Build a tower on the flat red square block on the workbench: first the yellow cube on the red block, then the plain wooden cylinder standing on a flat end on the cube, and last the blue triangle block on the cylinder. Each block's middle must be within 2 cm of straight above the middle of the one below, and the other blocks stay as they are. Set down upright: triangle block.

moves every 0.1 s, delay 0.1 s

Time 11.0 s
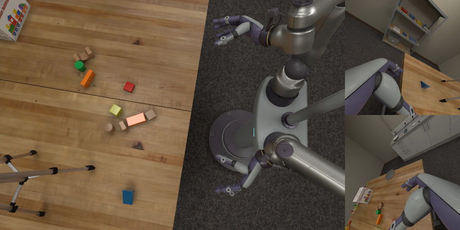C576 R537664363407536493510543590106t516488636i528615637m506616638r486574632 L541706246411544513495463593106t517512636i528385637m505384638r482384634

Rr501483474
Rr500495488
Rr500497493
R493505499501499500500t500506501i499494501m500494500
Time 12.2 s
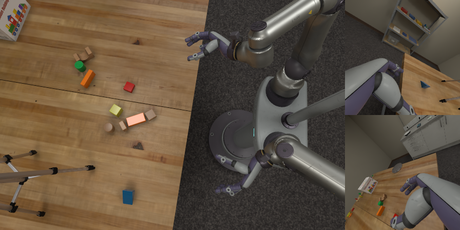C576 R513683357409538482496533594073t517508638i527598639m506598638r489530587 L541706246411544513495463593106t517512636i528385637m506384638r482384634

R459532491507488499500t500499500i500499500m500498500r500500501
R459532491508488500500
R459532491508488500500
R459532491508488499500i500501500
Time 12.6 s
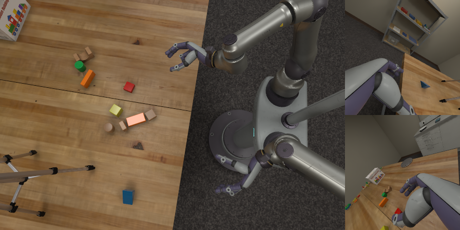C576 R495697353414541471480523595066t517511637i526594638m505594638r489530587 L541706246411544513495463593106t517512636i528385637m506384638r482384634

R458531492508488499500
R458531491508488500500
R459531491507488500500
R459532491507488500500
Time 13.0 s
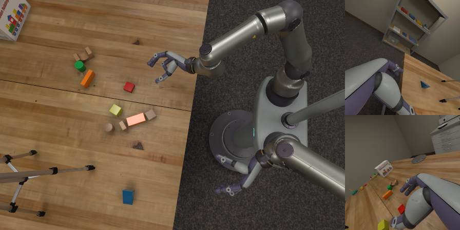C576 R478711349420547462463513592072t517507637i527595638m506595638r489530588 L541706246411544513495463593106t517512636i528385637m505384638r482384634

R458532491507489500500
R459532490506490500500
R459532490506491500500
R462531489505492500500
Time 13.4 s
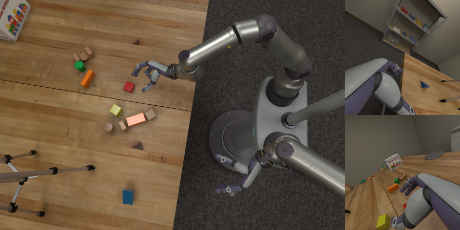C576 R460726344428552454448504585072t517507637i527595638m505595638r489530588 L541706246411544513495463593106t517512636i528385637m505384638r482384634

R464530488504493500500
R471525489503495501500
R480520490
R488511492501499501500
